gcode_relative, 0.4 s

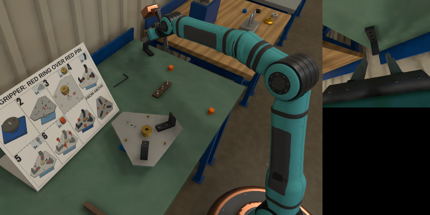R 975 31 85, 70 1 -72, -1 100 0, 50. Base. Camera 4 715 832, 54 -45 -72, -57 -82 8

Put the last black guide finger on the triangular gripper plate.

G91 G1 X15.2 Y-0.4 Z-25.2
